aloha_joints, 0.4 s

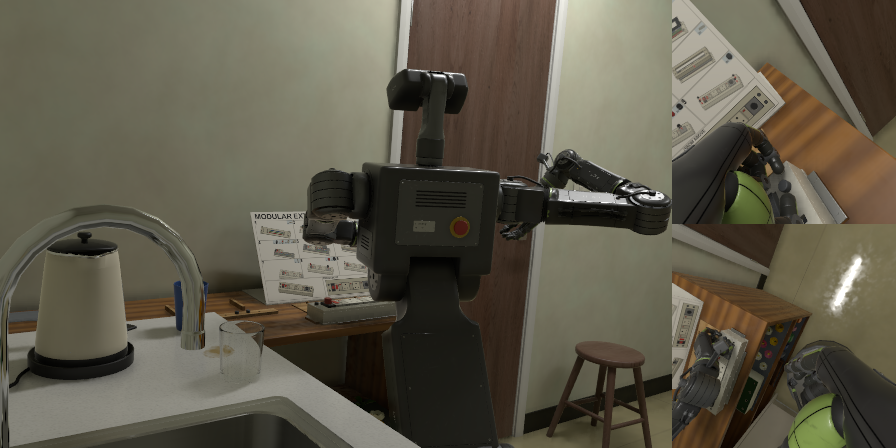R joints 92 120 -69 131 -47 83 -83, 238 -318 331, 8 94 -33, 34 -34 -88, 96, tips 15 -12 123, 21 106 124, 4 106 125, -13 107 122, -28 104 102. L joints 68 -3 -96 84 30 -91 101, 467 -106 40, 4 1 -100, -98 -17 -4, 11, tips 18 -28 107, 18 -65 108, 7 -43 69, -10 -41 60, -22 -40 54. Torso joints 452. Base. Camera -1418 559 534, 96 -23 -14, -23 -97 6
[1.186, -0.057, -1.669, 1.466, 0.517, -1.593, 1.769, 0.11, 0.018, -0.028, 0.107, 0.018, -0.065, 0.108, 0.007, -0.043, 0.069, -0.010, -0.041, 0.060, -0.022, -0.040, 0.054, 1.605, 2.101, -1.210, 2.280, -0.827, 1.447, -1.456, 1.00, 0.015, -0.012, 0.123, 0.021, 0.106, 0.124, 0.004, 0.106, 0.125, -0.013, 0.107, 0.122, -0.028, 0.104, 0.102, 0.452, 0.000, 0.000, 0.000]

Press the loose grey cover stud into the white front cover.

[1.173, -0.050, -1.608, 1.464, 0.508, -1.611, 1.713, 0.10, 0.018, -0.029, 0.106, 0.018, -0.065, 0.108, 0.007, -0.043, 0.074, -0.010, -0.041, 0.064, -0.021, -0.038, 0.058, 1.605, 2.101, -1.212, 2.280, -0.828, 1.446, -1.456, 1.00, 0.015, -0.012, 0.123, 0.021, 0.106, 0.124, 0.004, 0.106, 0.125, -0.013, 0.107, 0.122, -0.028, 0.104, 0.102, 0.452, 0.000, 0.000, 0.000]
